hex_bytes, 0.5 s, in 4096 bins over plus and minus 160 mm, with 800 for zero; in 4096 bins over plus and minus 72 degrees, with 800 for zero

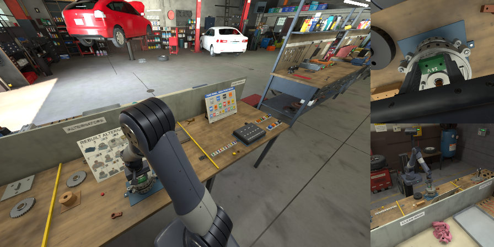R -239 670 337, 0 100 0, -86 0 -51, 43. Base. Camera 821, 0 63 78, 100 0 0

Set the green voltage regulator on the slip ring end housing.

80883F801800800800B31800800800
